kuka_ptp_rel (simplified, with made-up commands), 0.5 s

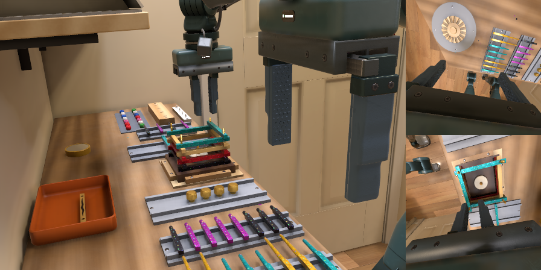R joints 106 53 -114 97 -82 78 -50, 481 -287 115, 0 0 -100, 100 2 0, 22. L joints 111 36 -110 81 -72 86 -138, 532 207 202, 0 0 -100, 0 -100 0, 110. Torso joints 366. Base. Camera 695 470 322, -25 -91 -32, -96 28 -6

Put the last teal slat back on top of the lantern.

R: PTP_REL {A1 -5.20, A2 -1.04, A3 1.76, A4 -22.55, A5 1.91, A6 0.86, A7 -20.91}
